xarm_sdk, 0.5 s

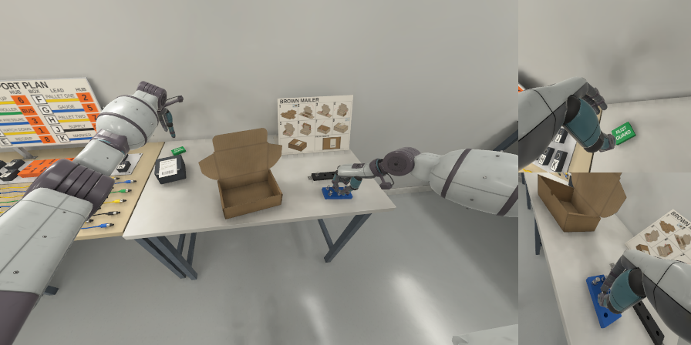R 604 -417 900, 0 0 -100, 77 64 0, 0, tips 21 46 152, 24 72 154, 9 56 78. L 1023 356 997, 0 -1 -100, -88 -48 0, 61, tips 21 -17 153, 30 -99 154, 6 -99 154. Base. Head -7 45. Camera 176 -10 1483, 70 -9 -71, -12 -99 0
right.set_servo_cartesian([604.3, -417.3, 900.2, -179.9, 0.1, 129.9])
right.set_gripper_position(0)
right.move_thumb(20.8, 45.7, 152.4)
right.move_index(24.1, 72.3, 154.5)
right.move_middle(8.9, 55.7, 78.3)
left.set_servo_cartesian([1022.7, 355.6, 996.9, 180.0, -0.4, -61.3])
left.set_gripper_position(433)
left.move_thumb(21.2, -17.5, 153.0)
left.move_index(30.0, -98.5, 154.2)
left.move_middle(5.6, -98.5, 154.4)
base.move(0.0, 0.0, 0.0)
head.move(-6.9, 45.0)

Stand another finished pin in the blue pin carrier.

right.set_servo_cartesian([604.4, -417.3, 896.3, -180.0, 0.1, 129.9])
right.move_thumb(24.8, 56.7, 149.4)
right.move_index(25.9, 60.5, 150.6)
right.move_middle(8.9, 55.7, 78.1)
left.set_servo_cartesian([1022.6, 355.6, 997.0, 180.0, -0.4, -61.3])
left.set_gripper_position(434)
left.move_thumb(21.3, -17.3, 153.0)
left.move_index(30.0, -98.7, 154.3)
